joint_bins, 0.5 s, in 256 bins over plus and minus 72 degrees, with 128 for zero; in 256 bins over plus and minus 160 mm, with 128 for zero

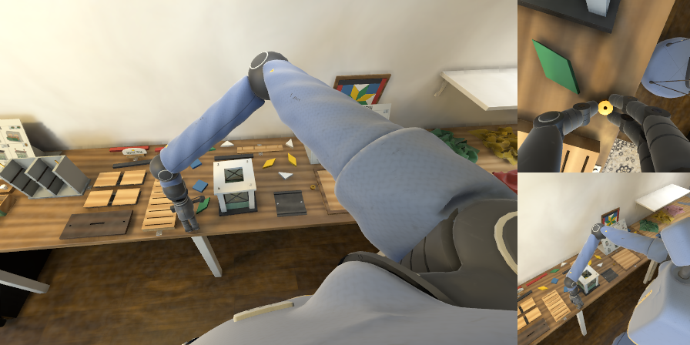R joints 85 9 -124 95 -56 -8 -1, 652 57 22, 0 0 -100, -100 6 0, 15, tips 0 -20 176, 15 18 178, -15 17 178. Torso joints 893. Base. Camera 129 -34 904, 58 -26 -77, -40 -91 0

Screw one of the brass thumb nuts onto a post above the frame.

136 128 130 136 125 131 117 0 128 129 128 128 126 127 128 126 127 128 128 128 128
